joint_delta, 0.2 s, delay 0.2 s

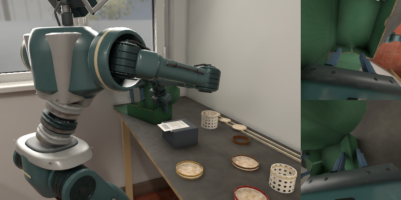R joints 72 27 -93 102 45 -66 95, 504 -30 66, 47 19 -86, -12 -95 -28, 33. L joints 58 29 -56 82 63 -99 -58, 522 167 80, 0 -7 -100, -99 17 -1, 56. Torso joints 341. Base. Camera -416 -701 454, 74 61 -29, 63 -78 -2

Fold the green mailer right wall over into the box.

R504415435451437387524494 L491497494488497508495501 B500500500
